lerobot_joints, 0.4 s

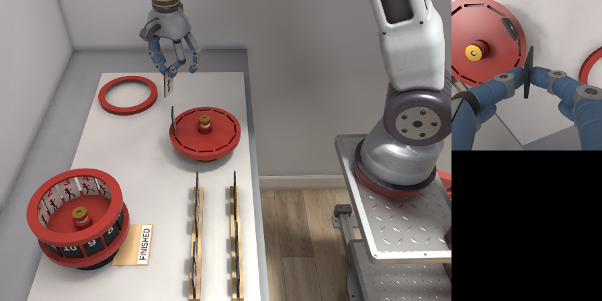R joints 22 22 100 0 57 6, 779 -202 248, 0 0 -100, 88 -48 0, 0, tips 19 -7 147, 18 9 146, -18 41 147, -18 -41 146. Torso joints 411. Base. Camera 677 619 807, -2 -70 -72, -100 3 0
{"j1.pos": 22.1, "j2.pos": 22.4, "j3.pos": 100.2, "j4.pos": 0.0, "j5.pos": 57.4, "j6.pos": 6.3, "grip.pos": 0, "thumb_x.pos": 18.7, "thumb_y.pos": -6.9, "thumb_z.pos": 147.1, "index_x.pos": 18.4, "index_y.pos": 9.4, "index_z.pos": 146.5, "middle_x.pos": -18.4, "middle_y.pos": 41.2, "middle_z.pos": 146.6, "ring_x.pos": -18.4, "ring_y.pos": -40.8, "ring_z.pos": 146.4, "t1.pos": 411.0, "forward.pos": 0.0, "left.pos": 0.0, "turn_left.pos": 0.0}

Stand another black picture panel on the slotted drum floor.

{"j1.pos": 22.2, "j2.pos": 26.4, "j3.pos": 99.2, "j4.pos": 0.2, "j5.pos": 59.5, "j6.pos": 2.7, "grip.pos": 0, "thumb_x.pos": 18.6, "thumb_y.pos": -3.1, "thumb_z.pos": 145.8, "index_x.pos": 18.4, "index_y.pos": 2.9, "index_z.pos": 143.7, "middle_x.pos": -18.4, "middle_y.pos": 41.2, "middle_z.pos": 146.6, "ring_x.pos": -18.4, "ring_y.pos": -41.3, "ring_z.pos": 146.6, "t1.pos": 411.0, "forward.pos": 0.0, "left.pos": 0.1, "turn_left.pos": 0.0}
